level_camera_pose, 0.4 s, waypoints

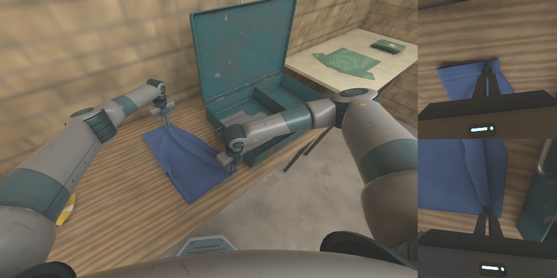R 95 687 345, 0 100 1, 82 0 57, 8. L -241 687 626, 0 100 0, 82 0 57, 6. Base. Head -5 52. Camera 712, 0 79 61, 100 0 0
R524672336500600501582500557008 L440672407500600500582500557006 B500500500 E500500

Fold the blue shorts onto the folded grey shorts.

R525672336501600500582499557023 L442672408500600500582500557020 E497499
